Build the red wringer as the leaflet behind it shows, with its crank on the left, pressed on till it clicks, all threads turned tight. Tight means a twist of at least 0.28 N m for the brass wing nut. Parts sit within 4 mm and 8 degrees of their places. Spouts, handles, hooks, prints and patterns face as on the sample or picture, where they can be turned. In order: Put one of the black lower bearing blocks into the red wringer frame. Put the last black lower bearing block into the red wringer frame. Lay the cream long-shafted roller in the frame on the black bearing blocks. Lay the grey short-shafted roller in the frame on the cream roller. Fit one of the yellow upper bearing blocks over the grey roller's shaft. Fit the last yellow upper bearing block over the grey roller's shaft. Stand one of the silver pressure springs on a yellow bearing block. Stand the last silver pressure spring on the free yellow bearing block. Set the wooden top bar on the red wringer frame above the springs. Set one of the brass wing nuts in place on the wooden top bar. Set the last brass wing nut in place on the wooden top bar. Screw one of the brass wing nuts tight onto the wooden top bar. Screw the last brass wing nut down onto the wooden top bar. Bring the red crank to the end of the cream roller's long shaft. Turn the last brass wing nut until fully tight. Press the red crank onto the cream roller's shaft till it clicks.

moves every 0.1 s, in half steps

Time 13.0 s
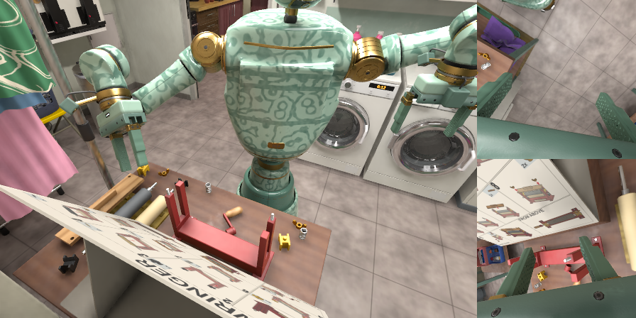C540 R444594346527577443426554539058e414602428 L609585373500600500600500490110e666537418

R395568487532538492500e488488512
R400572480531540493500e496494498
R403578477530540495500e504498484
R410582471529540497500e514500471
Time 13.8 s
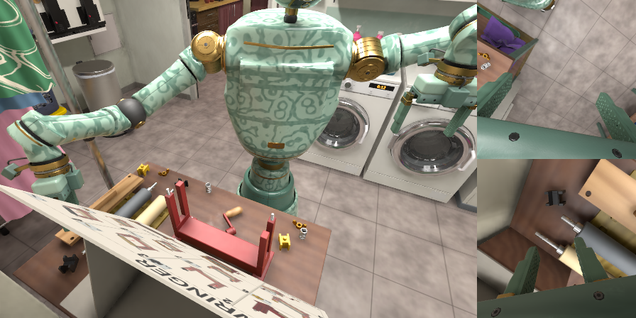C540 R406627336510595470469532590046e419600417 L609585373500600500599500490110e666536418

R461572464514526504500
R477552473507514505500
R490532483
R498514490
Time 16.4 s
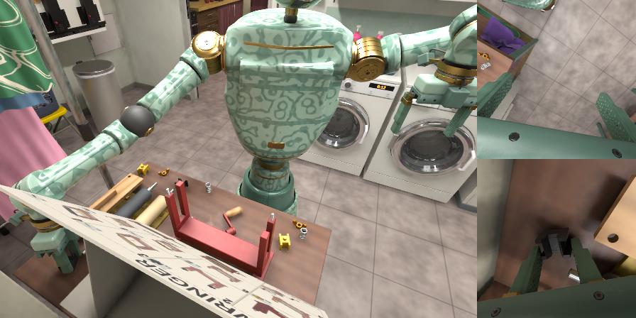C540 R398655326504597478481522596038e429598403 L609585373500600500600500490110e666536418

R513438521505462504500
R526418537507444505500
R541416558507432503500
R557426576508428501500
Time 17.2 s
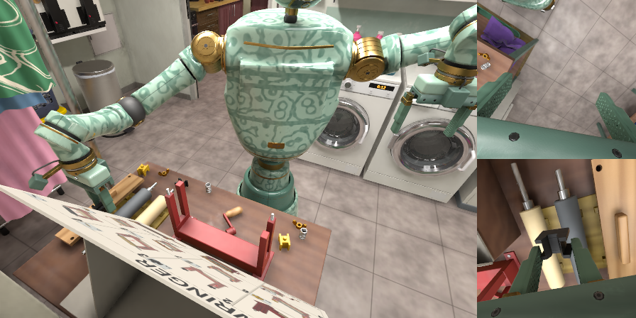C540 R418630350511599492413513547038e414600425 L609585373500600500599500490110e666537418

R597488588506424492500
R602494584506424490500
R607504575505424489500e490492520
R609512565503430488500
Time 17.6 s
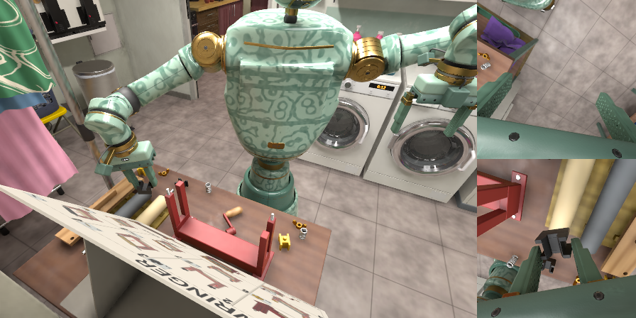C540 R442628370517598504403517486038e409597433 L609585373500600500600500490110e666536418

R616520555502448490500
R620530544501468492500
R616546524500484494500
R605560509e559570473
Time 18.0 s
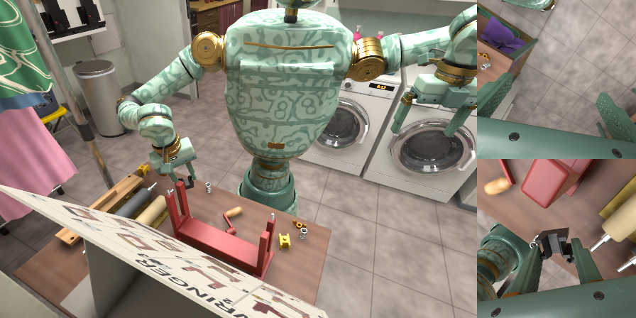C540 R467635379520598510411522460038e415605429 L609585373500600500600500490110e666536418

R577572497e562574487
R551578493e559570505
R524568495e545556517
R507552499e532540522
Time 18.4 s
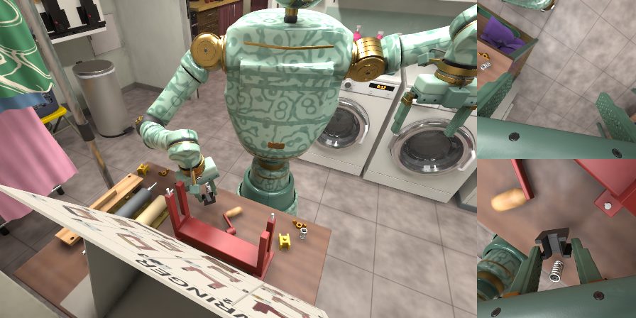C540 R479651378521597510411523460038e427619429 L609585373500600500599500490110e666537418

R500538500
R500524500
R499512502
hold
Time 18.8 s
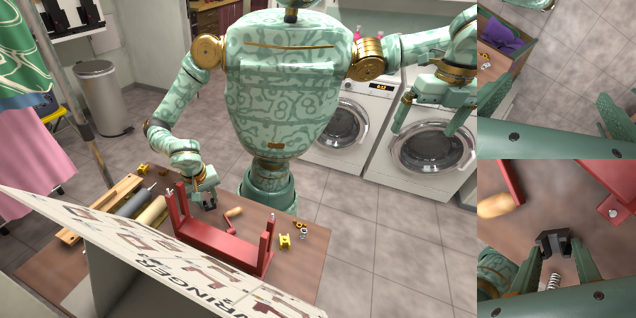C540 R479657378521597509411523460038e430623432 L609585373500600500599500490110e666536418

hold
hold
hold
R500502500502500501510 L488502497499510502500
R500502500502500501508 L474504494498522504500e496510479
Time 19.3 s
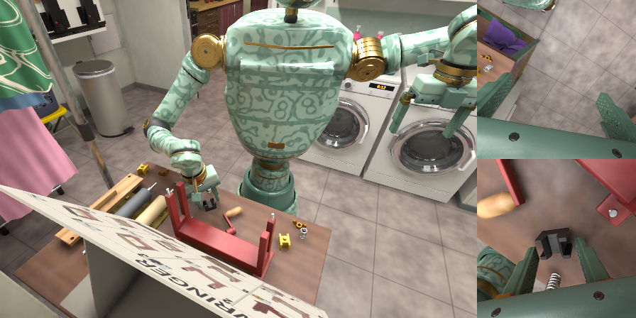C540 R479657378520597510411523460048e430623432 L608585373499600500599501487110e666536417

L457508489496538505500e492518462
R499500502 L440514483492554508500
L426518484491564511500
R499498502500502500500 L421520487489570511500
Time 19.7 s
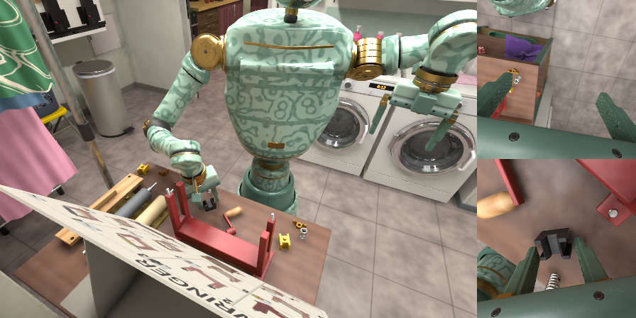C540 R479657378520597510411523460046e430623432 L593588369492600496584505445110e662538408

R498486499499508502500 L420522488487572510500
R496468498500514506500 L420524488485572509500
R491440501498528514500 L420524490484572508500
R487418505498542521500 L419524492481570509500
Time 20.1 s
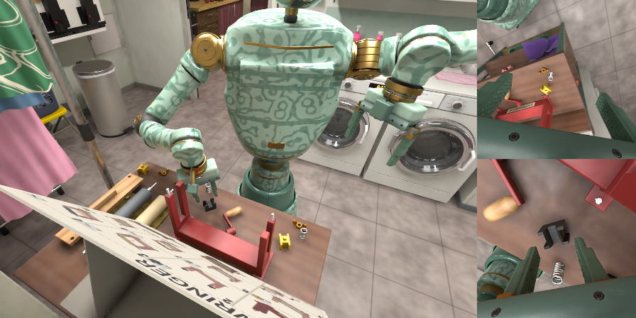C540 R478648378514599506404515475046e426617428 L576594367483598492542500409110e655540396

R482400512497552523500 L419526497479570509500
R476390516494558524500 L423528498478570506500
R474384520493562523500 L422530500476572505500
R474382522491562522500 L421532502474570504500
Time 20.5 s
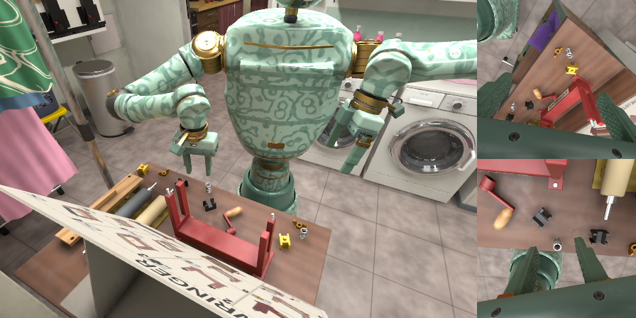C540 R473624381497600498402497519046e414592418 L559600367474596488491485402110e646545385

R474384522489562521500 L422532504472568504500
R474386522485560520500 L423532507471570503460e452528458
R478400521484552517500 L425534508471568503460
R481414520486546514500e500390506 L424536510469568502460
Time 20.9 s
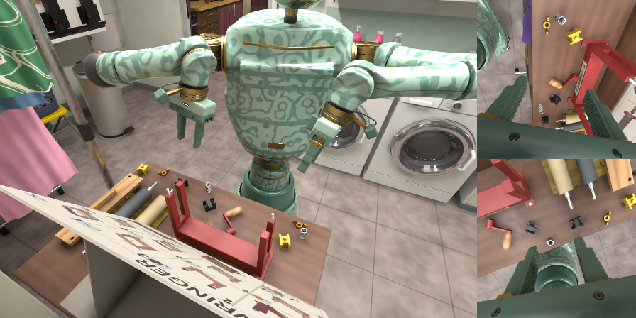C540 R468601386481598491419489558046e411565414 L542608368464592484445466424064e635552376

R486440514490532509500e502418512 L426536510467566501475
R492464508493518506500e502448510 L429536514465564501500
R496482505498508504500 L428538516463566500500
L430540516461564499500
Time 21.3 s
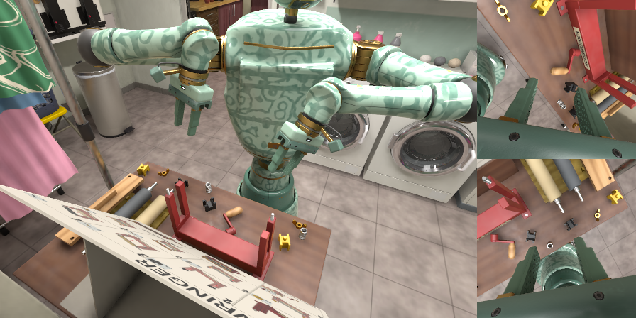C540 R466594387476596490428489568046e411552416 L526616371455587480418451470048e623562369

L432542517460562498500
L431544521458562496500
L434544522457562495500
L437546521457560495500
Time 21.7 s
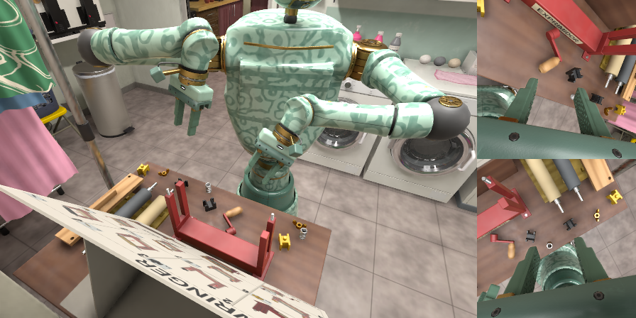C540 R466594387476596490428489568046e411552416 L513625375449583477414452519048e610571366

L438548519454558496500
L440548520452558495500
L440550518451556493500
L443552513451554493500
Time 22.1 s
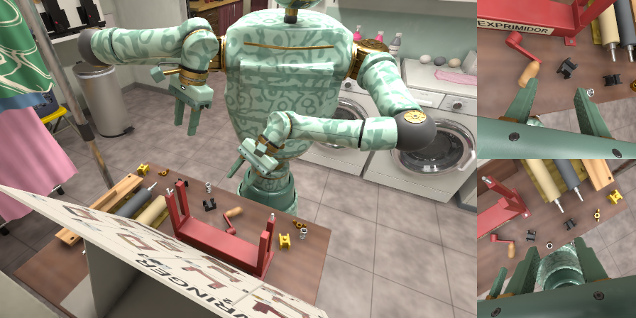C540 R466594387476596490428489568046e411552416 L499635379441576473432471567048e597579366

L449550509456550492500
L458542502459542494500
L471530497469528496500
L483520495482518497500
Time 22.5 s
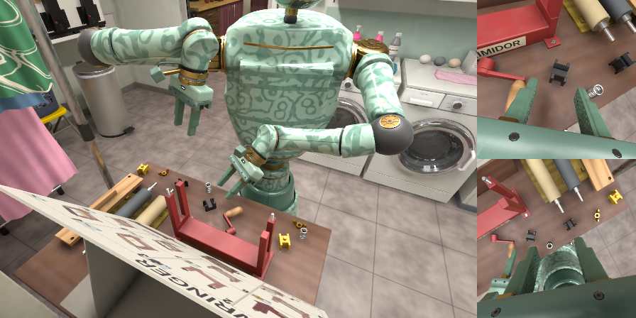C540 R466594387476596490428489568046e411552416 L489645380435570471457498590048e588583367

L493508497492510499500
L500502500
hold
hold
hold
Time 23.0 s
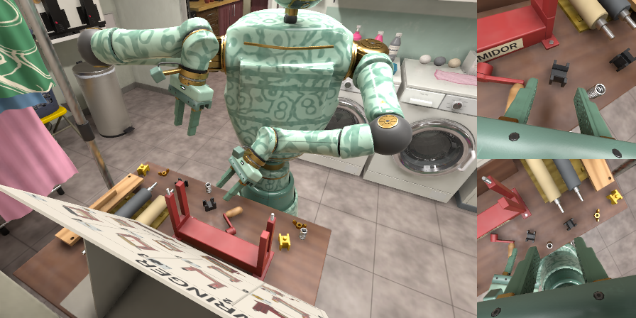C540 R466594387476596490428489568046e411552416 L488646380434570471459500591048e587583368

L490508498
L476518496500502500500
L463532491
L457542484
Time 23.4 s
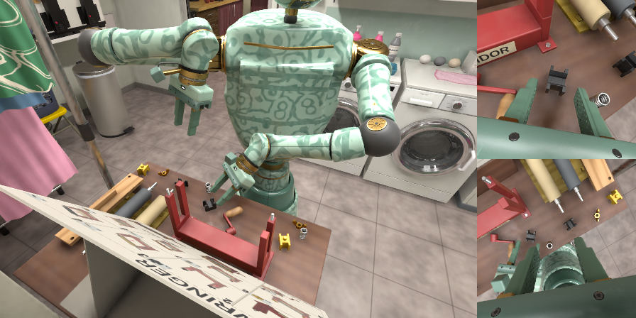C540 R466594387476596490428489568046e411552416 L482651378434570472460499592048e582585369

L467536486
L480524492
L490510498
L498502499
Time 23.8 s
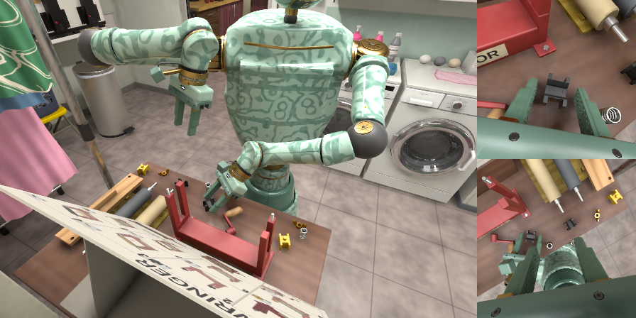C540 R466594387476596490428489568046e411552416 L478656376434570472460500592048e578589371

hold
hold
L500500500500500500460
L500500500500500500460
L499498502500500500460
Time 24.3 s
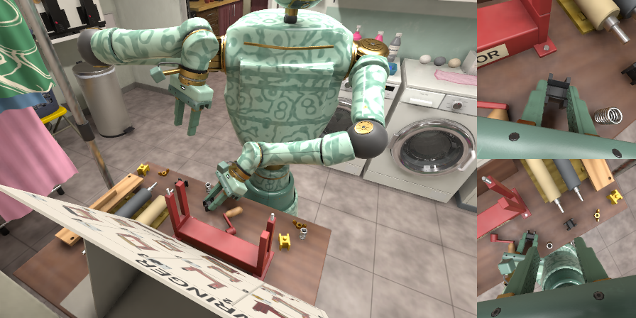C540 R466594387476596490428489568046e411552416 L478656376434570472460499592026e578589371

L501498503500500500490
L502496501500500500490
L503482497500496500490
L506464490500490500500
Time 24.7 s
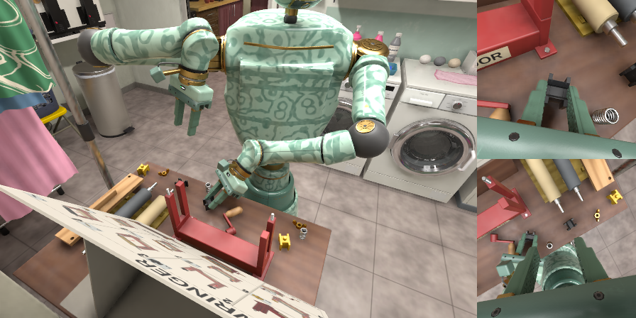C540 R466594387476596490428489568046e411552416 L478653376435570470458499591026e578588371

L520436474501484498500
L535414458502476496500
L548406442502470496500
L558404429501468498500
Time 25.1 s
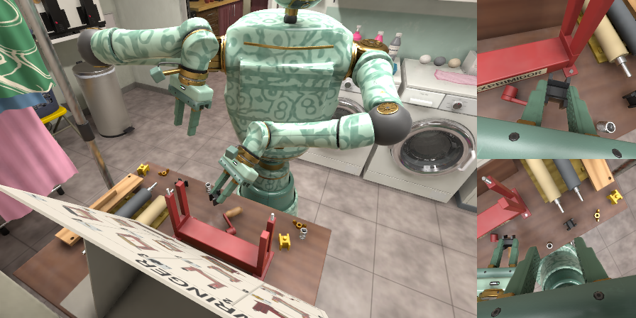C540 R466594387476596490428489568046e411552416 L487635365443571459442499581026e583576367

L563406422501468498500
L566410419501466498500
L570416416498466499500
L571418413498466499500
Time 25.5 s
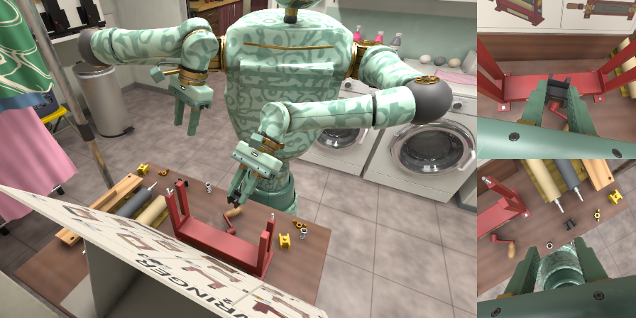C540 R466594387476596490428489568046e411552416 L501616347455571447424500564026e594560365

L571426413497468501500
L570436415497470501500
L559460431497476501500
L545482449497482501500
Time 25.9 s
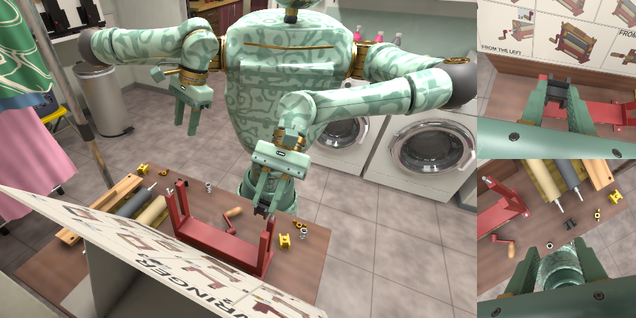C540 R466594387476596490428489568046e411552416 L515605330466570438412500548026e604552366

L528500468497488501500
L512510486498492499500
L504510495
hold
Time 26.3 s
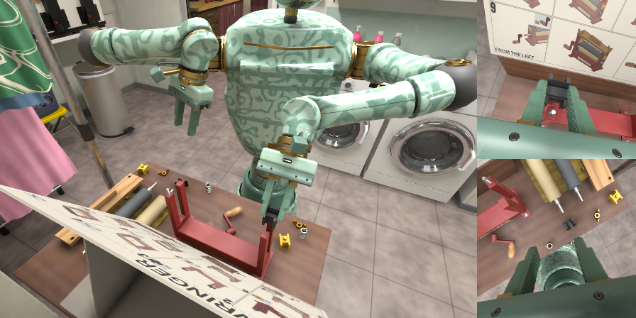C540 R466594387476596490428489568046e411552416 L518606327469570435410500543026e606553366

hold
hold
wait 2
R501510503499508502500 L498514504
R503524503498518504500 L498528504
